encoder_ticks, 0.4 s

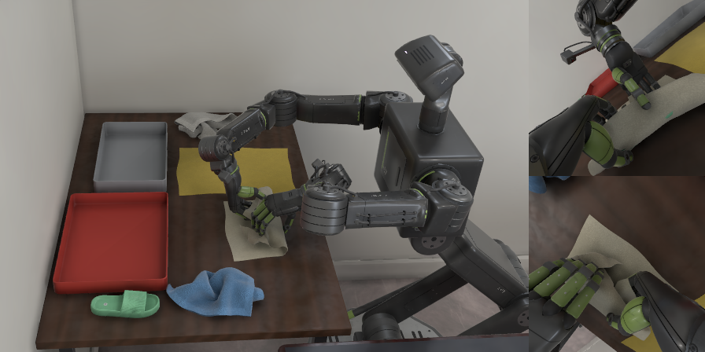R joints 85 16 -86 68 -70 105 -129, 416 -48 845, -91 0 -42, 41 11 -90, 25, tips 15 27 124, 21 67 125, 4 67 125, -12 65 121, -28 67 109. L joints 102 18 -111 132 39 -95 120, 412 23 837, 28 0 -96, -96 0 -28, 58, tips 15 -4 124, 21 -78 126, 4 -77 125, -13 -70 122, -28 -72 109. Torso joints 285. Base. Camera 640 1390 1935, -12 -82 -56, -99 11 6
3018,2235,1071,2820,1250,3244,576,25,15,27,124,21,67,125,4,67,125,-12,65,121,-28,67,109,3204,2250,786,3552,2488,963,3412,58,15,-4,124,21,-78,126,4,-77,125,-13,-70,122,-28,-72,109,285,0,0,2048

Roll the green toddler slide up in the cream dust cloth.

3026,2237,1074,2829,1247,3245,578,37,15,21,124,21,73,125,4,73,125,-12,73,121,-28,75,109,3204,2250,786,3553,2488,963,3411,43,16,-19,124,20,-68,124,4,-73,124,-12,-69,121,-28,-72,109,285,0,0,2048
